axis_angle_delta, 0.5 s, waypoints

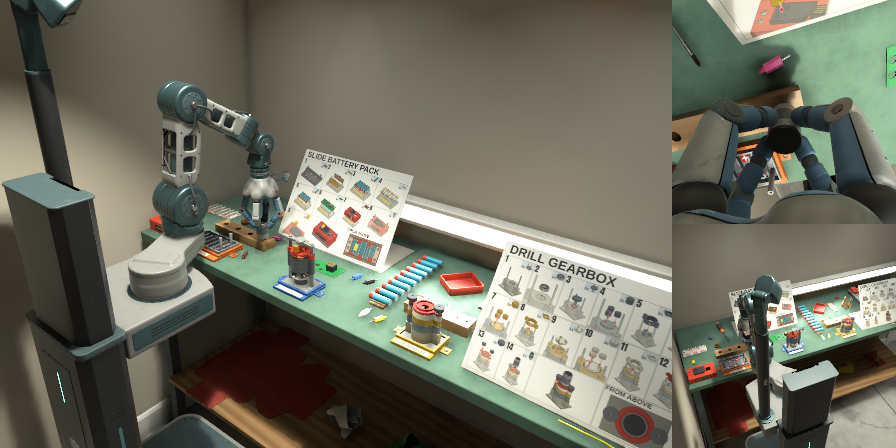R 484 63 83, 0 0 -100, -87 -49 0, 30, tips 0 -23 157, 24 0 157, 0 26 157, -26 0 157. Base. Camera -603 -1081 791, 72 56 -41, 62 -78 1

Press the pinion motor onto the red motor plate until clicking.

position: 0.0 0.0 3.7; gripper: 1.5; thumb: 0.0 2.4 -1.3; index: -3.4 0.0 -2.1; middle: 0.0 -3.7 -2.3; ring: 3.6 0.0 -2.1
